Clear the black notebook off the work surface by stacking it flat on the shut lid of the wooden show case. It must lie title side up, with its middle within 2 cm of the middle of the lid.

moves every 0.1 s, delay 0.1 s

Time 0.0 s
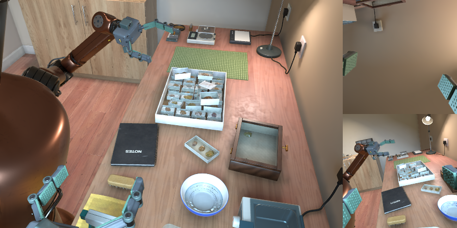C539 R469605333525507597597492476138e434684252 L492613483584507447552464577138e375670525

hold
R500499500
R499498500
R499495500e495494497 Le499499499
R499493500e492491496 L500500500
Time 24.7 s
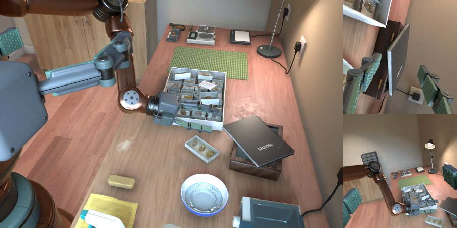C539 R469539333524507597597492476138e409608249 L531651427596529499529405492070e447582497

L476464501
L481470500
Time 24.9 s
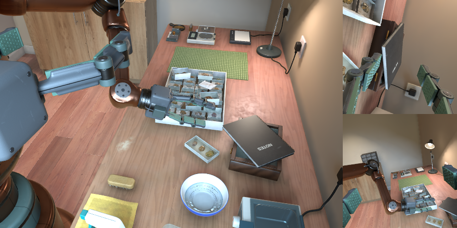C539 R469539333524507597597492476138e409608249 L525645427595530499529405492070e446579501

L486478500
L491485501
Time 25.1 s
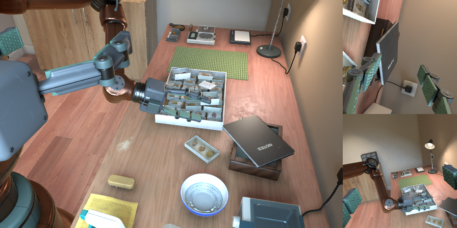C539 R469539333524507597597492476138e409608249 L522639427596530499529405492070e445576503

L495492500
L498496500
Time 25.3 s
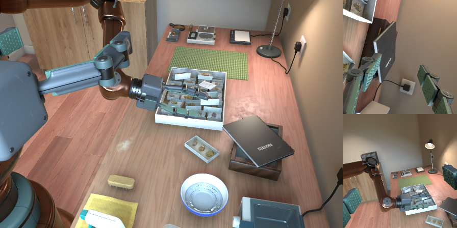C539 R469539333524507597597492476138e409608249 L520636427596530499529405492070e444574504

hold
hold
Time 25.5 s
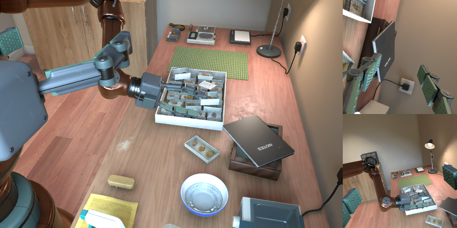C539 R469539333524507597597492476138e409608249 L520636427596530499529405492070e444574504

hold
hold
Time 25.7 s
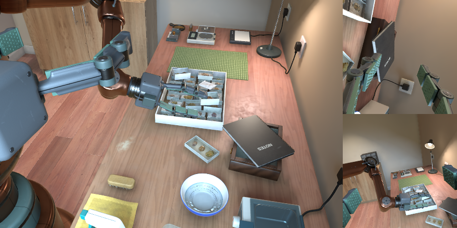C539 R469539333524507597597492476138e409608249 L520636427596529499529405492070e444574504

hold
hold
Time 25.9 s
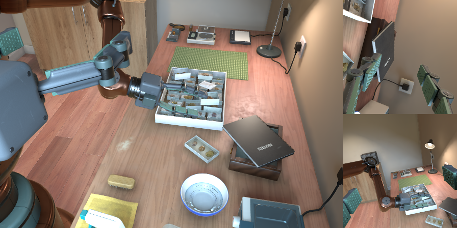C539 R469539333524507597597492476138e409608249 L520636427596529499529405492070e444574504

hold
hold
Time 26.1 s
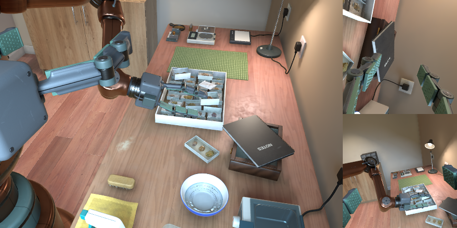C539 R469539333524507597597492476138e409608249 L520636427596529499529405492070e444574504

hold
hold
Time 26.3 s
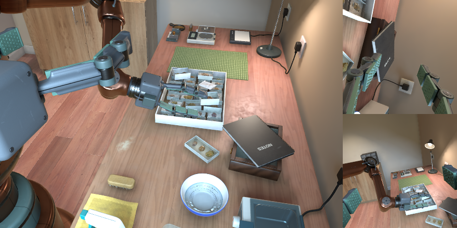C539 R469539333524507597597492476138e409608249 L520636427596529499529405492070e444574504

done
